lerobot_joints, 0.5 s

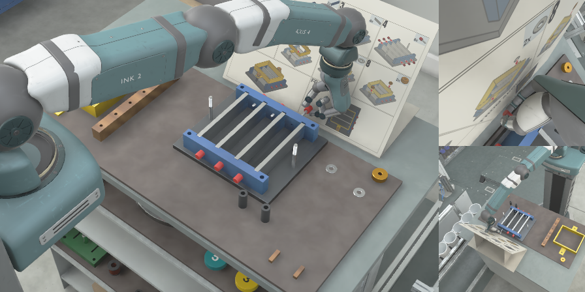R joints 14 91 27 69 71, 693 -120 46, -15 62 -77, 0 -78 -63, 2, tips 15 34 124, 16 57 125, 6 45 62. Torso joints 836. Base. Camera -243 -623 1079, 52 42 -74, 63 -78 0
{"j1.pos": 14.0, "j2.pos": 91.1, "j3.pos": 27.3, "j4.pos": 68.6, "j5.pos": 71.0, "grip.pos": 2, "thumb_x.pos": 15.2, "thumb_y.pos": 34.5, "thumb_z.pos": 124.0, "index_x.pos": 15.9, "index_y.pos": 57.5, "index_z.pos": 125.1, "middle_x.pos": 6.5, "middle_y.pos": 44.9, "middle_z.pos": 62.4, "t1.pos": 835.7, "forward.pos": 0.0, "left.pos": 0.0, "turn_left.pos": 0.0}

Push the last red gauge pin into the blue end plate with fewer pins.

{"j1.pos": 14.0, "j2.pos": 88.8, "j3.pos": 32.2, "j4.pos": 66.1, "j5.pos": 71.5, "grip.pos": 0, "thumb_x.pos": 17.1, "thumb_y.pos": 49.5, "thumb_z.pos": 119.0, "index_x.pos": 18.4, "index_y.pos": 42.6, "index_z.pos": 119.2, "middle_x.pos": 6.4, "middle_y.pos": 44.9, "middle_z.pos": 62.2, "t1.pos": 835.7, "forward.pos": 0.0, "left.pos": -0.2, "turn_left.pos": 0.0}
